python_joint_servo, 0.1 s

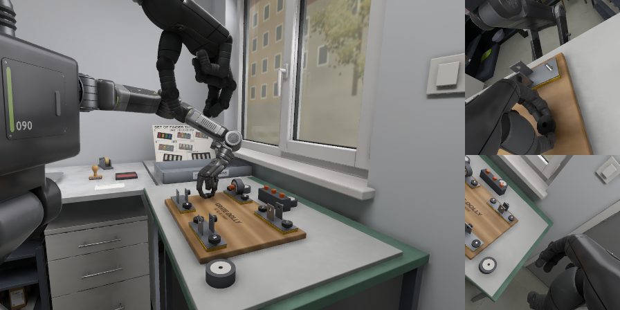R joints -23 133 42 121 112 -43 24, 416 -157 347, 0 0 -100, 82 58 0, 37, tips 15 21 124, 24 72 125, 6 73 125, -10 40 66, -22 39 59. L joints 91 59 -116 76 126 -87 -133, 384 388 47, -1 0 -100, 76 65 -1, 22, tips 15 -27 124, 24 -63 125, 6 -64 125, -10 -40 61, -21 -40 55. Torso joints 275. Base. Camera 467 -503 335, 1 99 -15, 100 0 2
right.servo_j([-0.407, 2.313, 0.742, 2.110, 1.947, -0.750, 0.423])
right.gripper.move(0.037)
right.move_thumb(0.015, 0.021, 0.124)
right.move_index(0.024, 0.072, 0.125)
right.move_middle(0.006, 0.073, 0.125)
right.move_ring(-0.010, 0.040, 0.066)
right.move_little(-0.022, 0.039, 0.059)
left.servo_j([1.590, 1.031, -2.031, 1.318, 2.207, -1.515, -2.314])
left.gripper.move(0.022)
left.move_thumb(0.015, -0.027, 0.124)
left.move_index(0.024, -0.063, 0.125)
left.move_middle(0.006, -0.064, 0.125)
left.move_ring(-0.010, -0.040, 0.061)
left.move_little(-0.021, -0.040, 0.055)
torso.move(0.275)
base.move(0.000, 0.000, 0.000)

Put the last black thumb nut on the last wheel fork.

right.move_thumb(0.014, 0.021, 0.124)
right.move_index(0.024, 0.072, 0.126)
right.move_middle(0.006, 0.072, 0.125)
right.move_little(-0.021, 0.039, 0.059)
left.servo_j([1.633, 1.043, -2.056, 1.339, 2.221, -1.523, -2.298])
left.gripper.move(0.007)
left.move_thumb(0.016, -0.038, 0.121)
left.move_index(0.023, -0.056, 0.123)
left.move_middle(0.006, -0.058, 0.123)
left.move_ring(-0.010, -0.040, 0.059)
left.move_little(-0.021, -0.040, 0.053)
